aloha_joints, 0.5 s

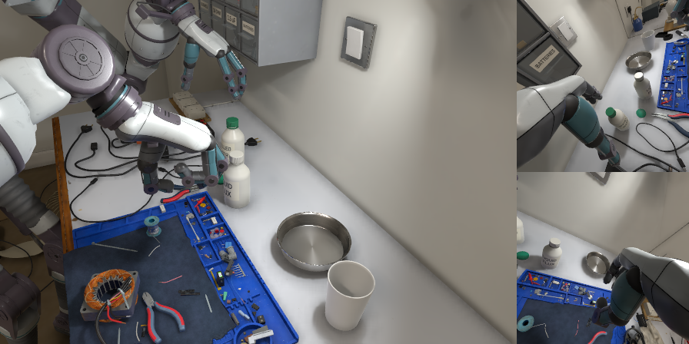R joints 85 47 -68 126 -134 74 -134, 635 -55 192, 3 0 -100, 88 48 3, 21, tips 24 26 134, 26 82 135, 8 54 93. L joints 28 39 9 144 38 -103 27, 509 320 214, 0 0 -100, -100 0 0, 119, tips 21 14 152, 30 -130 154, 6 -130 154. Torso joints 458. Camera 886 -472 560, -24 78 -57, 95 31 2
[0.491, 0.689, 0.153, 2.508, 0.671, -1.805, 0.473, 1.00, 0.021, 0.014, 0.152, 0.030, -0.130, 0.154, 0.006, -0.130, 0.154, 1.492, 0.814, -1.182, 2.191, -2.343, 1.291, -2.341, 0.18, 0.024, 0.026, 0.134, 0.026, 0.082, 0.135, 0.008, 0.054, 0.093, 0.458]

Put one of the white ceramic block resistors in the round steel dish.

[0.491, 0.689, 0.152, 2.508, 0.670, -1.805, 0.473, 1.00, 0.021, 0.014, 0.152, 0.030, -0.130, 0.154, 0.006, -0.130, 0.154, 1.367, 0.786, -1.283, 2.247, -2.491, 1.179, -2.395, 0.02, 0.024, 0.042, 0.134, 0.026, 0.074, 0.135, 0.008, 0.054, 0.093, 0.458]
